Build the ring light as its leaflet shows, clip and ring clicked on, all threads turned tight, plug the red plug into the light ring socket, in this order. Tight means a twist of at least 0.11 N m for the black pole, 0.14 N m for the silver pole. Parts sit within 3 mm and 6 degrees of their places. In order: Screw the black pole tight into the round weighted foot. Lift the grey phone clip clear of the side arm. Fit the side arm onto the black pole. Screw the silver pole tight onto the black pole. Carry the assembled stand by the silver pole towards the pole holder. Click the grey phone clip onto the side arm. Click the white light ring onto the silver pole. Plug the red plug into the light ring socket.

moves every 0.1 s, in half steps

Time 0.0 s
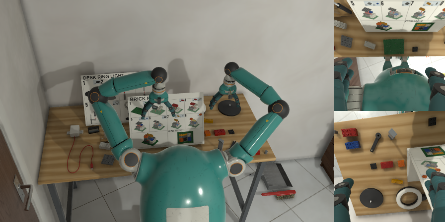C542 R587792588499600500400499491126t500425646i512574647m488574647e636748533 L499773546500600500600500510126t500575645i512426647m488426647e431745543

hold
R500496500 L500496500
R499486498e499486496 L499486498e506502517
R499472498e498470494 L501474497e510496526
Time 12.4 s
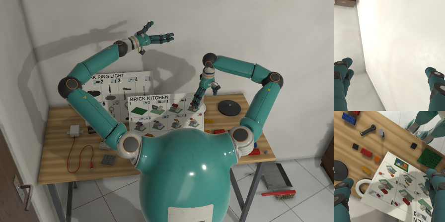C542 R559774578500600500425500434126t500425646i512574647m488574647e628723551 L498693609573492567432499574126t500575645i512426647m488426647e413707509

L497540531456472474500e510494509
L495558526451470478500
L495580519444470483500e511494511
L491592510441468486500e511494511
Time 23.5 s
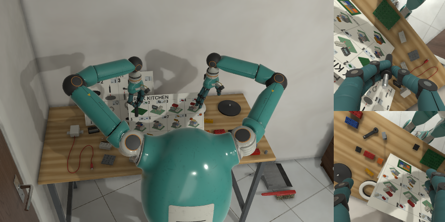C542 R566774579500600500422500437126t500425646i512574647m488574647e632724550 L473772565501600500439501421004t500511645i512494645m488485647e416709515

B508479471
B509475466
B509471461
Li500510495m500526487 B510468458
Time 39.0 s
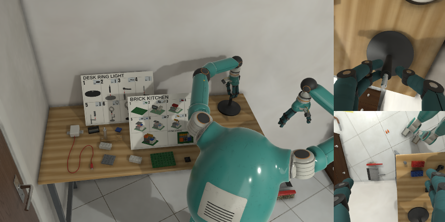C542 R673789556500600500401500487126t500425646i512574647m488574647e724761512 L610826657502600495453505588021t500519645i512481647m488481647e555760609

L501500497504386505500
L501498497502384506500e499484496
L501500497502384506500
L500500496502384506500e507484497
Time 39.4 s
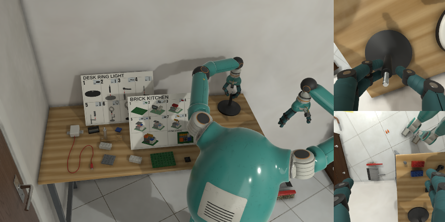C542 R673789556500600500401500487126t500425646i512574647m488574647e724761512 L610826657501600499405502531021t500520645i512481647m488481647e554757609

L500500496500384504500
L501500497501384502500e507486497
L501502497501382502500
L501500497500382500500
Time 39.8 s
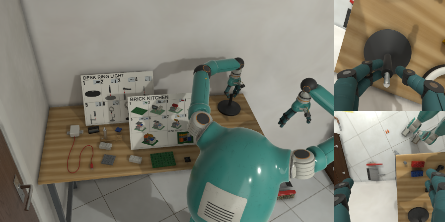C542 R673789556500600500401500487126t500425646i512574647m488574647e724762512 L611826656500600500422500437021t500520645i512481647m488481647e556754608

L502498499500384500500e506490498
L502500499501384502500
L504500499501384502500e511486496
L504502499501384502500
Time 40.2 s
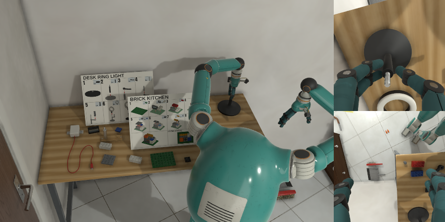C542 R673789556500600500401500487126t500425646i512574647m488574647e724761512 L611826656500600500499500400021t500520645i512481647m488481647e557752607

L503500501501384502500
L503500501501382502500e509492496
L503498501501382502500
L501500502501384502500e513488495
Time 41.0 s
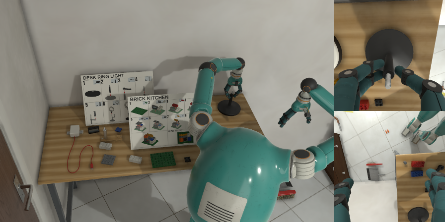C542 R673789556500600500401500487126t500425646i512574647m488574647e724762512 L612826656500600500600500508018t500518645i512483647m488483647e562748606

L500500500500448500500t500494500i500506500m500506500
L500502500501484502500t500494500i500505500m500501500
Lt500498499i500501499m500502499
Lt500491496i500507497m500508497
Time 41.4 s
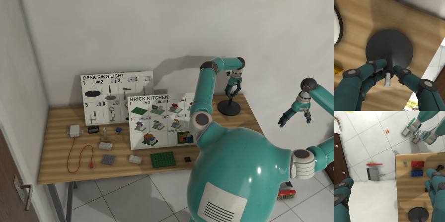C542 R673789556500600500401500487126t500425646i512574647m488574647e724762512 L612826657500600500591500542011t500515647i512487647m488486648e563747605

L500502500499520498500t500482490i500515493m500517492
L499502498499564498500t500474485i500521490m500522489
L499502498499600498500t500475486m500521490
L499500498499614498500e491508504
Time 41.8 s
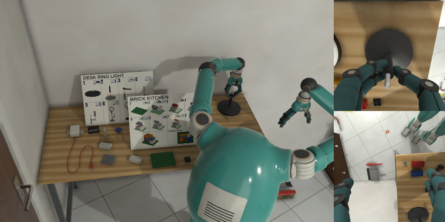C542 R673789556500600500401500487126t500425646i512574647m488574647e724762512 L612826656500600499600500500006t500513645i512489646m488489646e561749606

L499500496499616498500
L499500496499616498500
L497500497499616498500e489508504
L497500497499618498500
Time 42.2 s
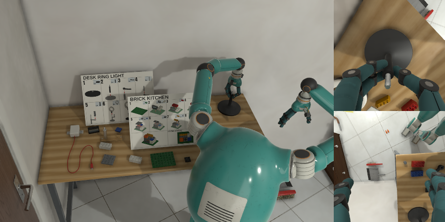C542 R673789556500600500401500487126t500425646i512574647m488574647e724762512 L612826656500600500564500423006t500513645i512489646m488489646e559751607

L497500497499616498500
L496500500499616498500e491508504
L496500500499616498500
L496500500497616499500
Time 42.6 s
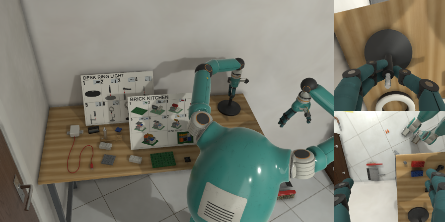C542 R673789556500600500401500487126t500425646i512574647m488574647e724762512 L611826656500600500491500400006t500513645i512489646m488489646e557753608

L496500500497616499500e494508502
L496500501499616498500
L496498501500616500500
L497498503500616500500
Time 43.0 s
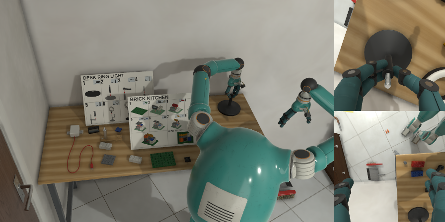C542 R673789556500600500401500487126t500425646i512574647m488574647e724762512 L611826656500600500418500443006t500513645i512489646m488489646e555755608

L497500503499616498500e499508503
L500500504499616498500
L501500504499616498500
L503500503499616498500e503508501
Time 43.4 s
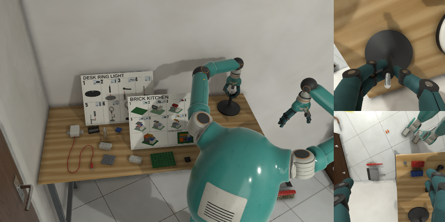C542 R673789555500600500401500487126t500425646i512574647m488574647e724762512 L610827656500600500408500538006t500513645i512489646m488489646e554758609

L503498503500616500500
L503498503500616500500
L505500502499618498500e504506500
L504500500499618498500
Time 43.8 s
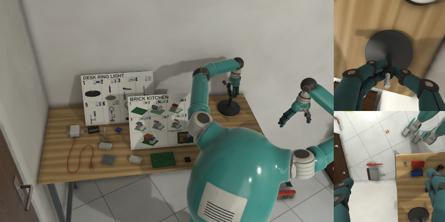C542 R673789556500600500401500487126t500425646i512574647m488574647e724762512 L611827657500600499471501596006t500513645i512489646m488489646e555760609

L504498500499616498500t500485493i500512495m500512495
L506498500499616498500t500497499i500502499m500502499e504504500
L506496500501598497500t500501500i500499500m500499500
L504498499502554499500t500503500i500498500m500498500
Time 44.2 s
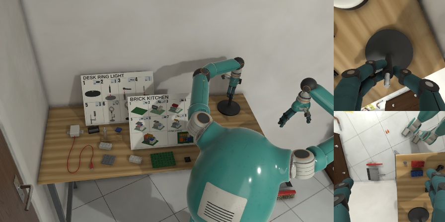C542 R673789556500600500401500487126t500425646i512574647m488574647e724762512 L611826657500600499551500586009t500514645i512487646m488488647e555761609

L502498499t500503500i500498500m500497500
Lt500504500i500497500m500496500
Li500498499
L500500500500494500500t500501500
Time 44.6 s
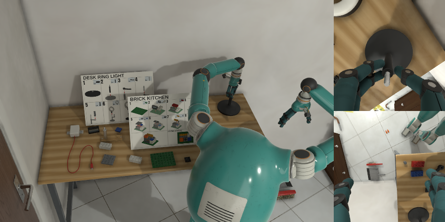C542 R673789555500600500401500487126t500425646i512574647m488574647e724762512 L612826657500600500557500582017t500518645i512483647m488484647e555761609

L498500501500456500500
L498500501500412500500
L496502500501390502500m500499500e503494501
L496502500499386503500t500501500i500499501
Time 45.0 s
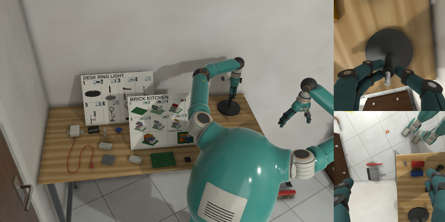C542 R673789556500600500401500487126t500425646i512574647m488574647e724762512 L611826657500600500505500600017t500518645i512483646m488483647e555761609

L497500499500384500500m500499500e499486498
L497500499501384502500m500499500
L497498499501386502500t500501500i500499500
L499500498501386502500e499492498
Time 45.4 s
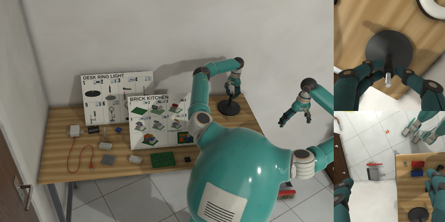C542 R673789555500600500401500487126t500425646i512574647m488574647e724762512 L611826657500600500434500576019t500519645i512482647m488482647e555759609

L499500498501384502500
L499500496500384500500e499488498
L499500496500386500500
L501498497501386502500
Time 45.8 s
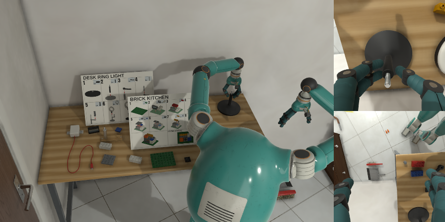C542 R673788556500600500401500487126t500425646i512574647m488574647e724762512 L610826656500600500401500487020t500519645i512481647m488482647e555756609

L501502497501386502500e506488498
L501500497501384502500
L501500497500384500500
L503498497500386500500e505486496
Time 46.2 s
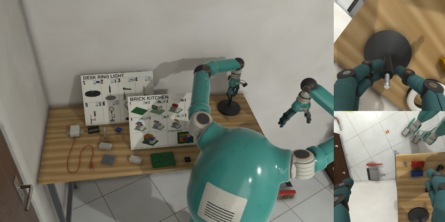C542 R673789556500600500401500487126t500425646i512574647m488574647e724763512 L611826656500600500446500416020t500519645i512481647m488482647e556754608

L502500499501386502500
L504500499501386502500
L503502501501384502500e509492496
L503500501501384502500
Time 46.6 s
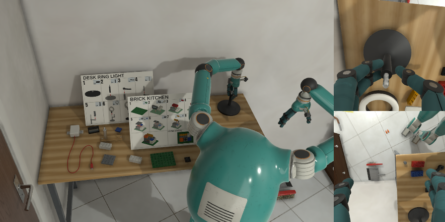C542 R673789556500600500401500487126t500425646i512574647m488574647e724762512 L611826656500600500530500405020t500519645i512481647m488482647e558752607

L503500501501386502500e516488496
L503500501501386502500
L501498504501386502500
L501500502501384502500t500497500i500503500m500504500e511490496
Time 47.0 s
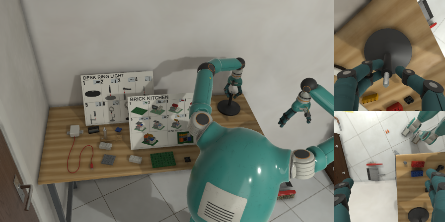C542 R673789555500600500401500487126t500425646i512574647m488574647e724762512 L612826656500600499592500461020t500519645i512481647m488482647e560750607

L501500502501384502500t500496500i500505500m500505500
L501500502503392501500t500496500m500505500e511488496
L499500503502430499500t500496500i500502500m500506500
L500500500500474500500t500496500i500499500m500506500
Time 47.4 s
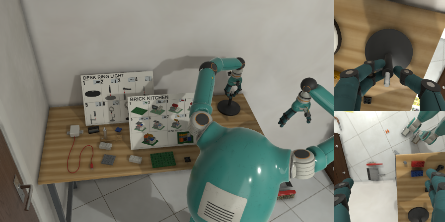C542 R673788556500600500401500487126t500425646i512574647m488574647e724762512 L612826657500600500594500533012t500515645i512485647m488486647e562747605

Lt500496500m500501499
Lt500492497i500508497m500506497
L500500500500506500500t500485493i500515494m500512494
L499502498500544500500t500483491i500517493m500515493
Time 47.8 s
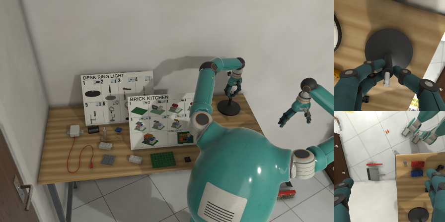C542 R673789556500600500401500487126t500425646i512574647m488574647e724762512 L612826657500600500594500534009t500513645i512485646m488489646e562748606

L499502498499588498500i500517494m500514495e493506503
L499500498499610498500m500511496
L499500498499614498500t500482491i500518493m500513495
L499502498499614498500t500479489i500520491m500515493e489510504
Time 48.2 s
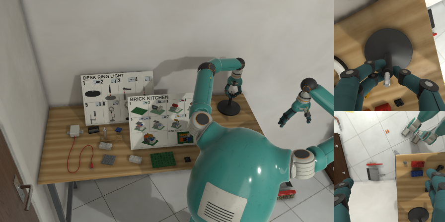C542 R673789555500600500401500487126t500425646i512574647m488574647e724762512 L612826656500600500595500470007t500512645i512486646m488491646e560750607

L499500498499616498500t500477487i500522490m500516492
L499500498499616498500
L500500500499614498500e491512505
L502500499499614498500i500522490
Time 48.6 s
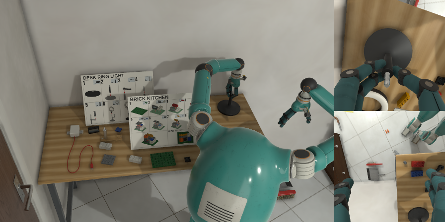C542 R673789556500600500401500487126t500425646i512574647m488574647e724762512 L611827656499600500528500404006t500512644i512486646m488492645e557752607

L502500499497616499500e494508500
L500500500497616499500
L502500499497616499500
L502500499499616496500e495510504
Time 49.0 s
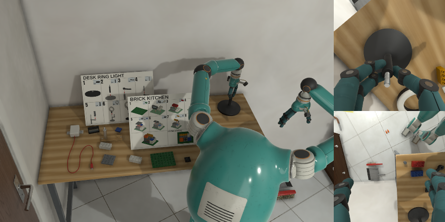C542 R673789556500600500401500487126t500425646i512574647m488574647e724762512 L610827656499600500444500417006t500512644i512486646m488492645e556755608

L502500499499614496500
L502500499499616498500
L503500501498616501500e504508500
L503500501498616501500
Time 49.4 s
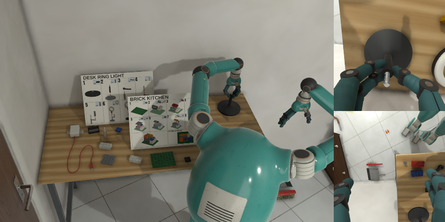C542 R673789556500600500401500487126t500425646i512574647m488574647e724762512 L610827657500600500402500479006t500512644i512486646m488492645e555757609

L502500499499616498500
L502500499499614498500t500477487m500514494e498508501
L502500499500614500500
L502500499500616500500
